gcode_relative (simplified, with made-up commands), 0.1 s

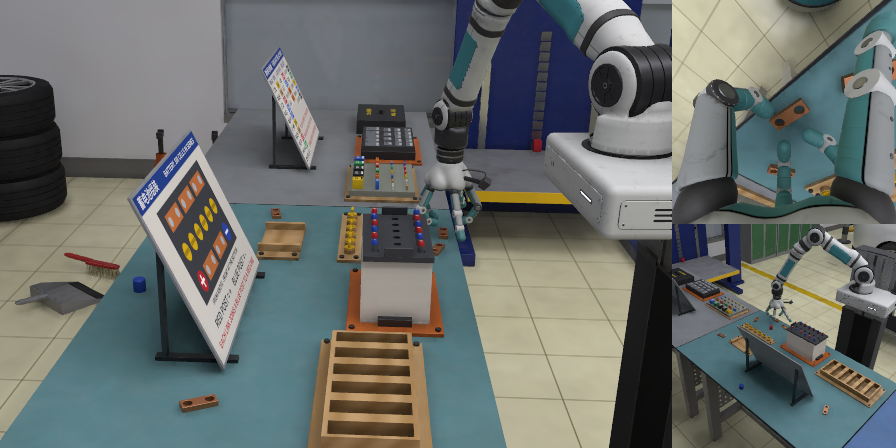R 261 -488 27, 0 0 -100, 98 -18 0, 46, tips 0 -31 133, 109 -35 133, 18 25 132, -18 25 133, -111 -36 131. Base. Camera 587 1311 684, -4 -94 -34, -100 4 1

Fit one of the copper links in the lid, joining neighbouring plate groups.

G91 G1 X-0.6 Y-1.4 Z-1.2 A0.1 B0.0 C0.8 S45.8
